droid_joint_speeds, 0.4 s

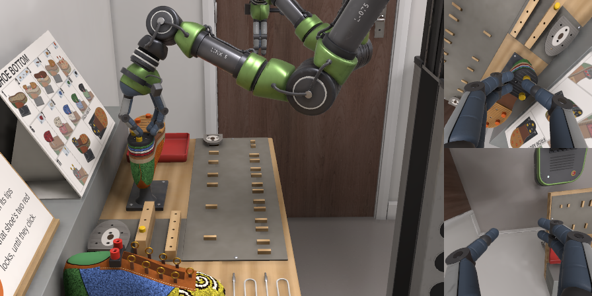R joints 41 -5 132 -30 -98 -142, 305 -491 242, 0 0 -100, 3 100 0, 65, tips 0 -41 145, 12 41 147, -12 40 147. L joints -20 20 93 -28 -87 -135, 600 80 206, -2 -2 -100, 87 49 -3, 13, tips 0 15 144, 12 -16 147, -12 -16 147. Torso joints 780. Base. Camera 424 1307 710, 0 -91 -41, -100 1 -1

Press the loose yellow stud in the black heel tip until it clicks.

[0.01, -0.01, 0.01, 0.01, 0.00, -0.01, 0.49, 0.000, 0.000, 0.000, 0.000, 0.000, 0.000, 0.000, 0.000, 0.000, 0.06, 0.07, -0.06, 0.03, 0.03, -0.05, 0.86, 0.000, 0.004, 0.002, 0.000, 0.000, 0.000, 0.000, 0.000, 0.000, 0.001, 0.000, 0.000, 0.000]
